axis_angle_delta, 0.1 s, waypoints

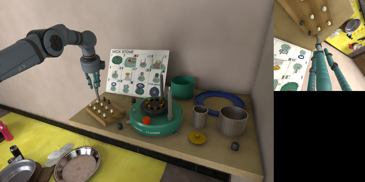R 760 247 121, 19 25 -95, -97 16 -15, 35. Base. Camera 119 -401 523, 77 45 -46, 45 -89 -11

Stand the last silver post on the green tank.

position: 0.0 0.0 0.0; rotation: 0.06 0.31 -0.95 0.4; gripper: 1.1
base: 0.0 0.0 0.0
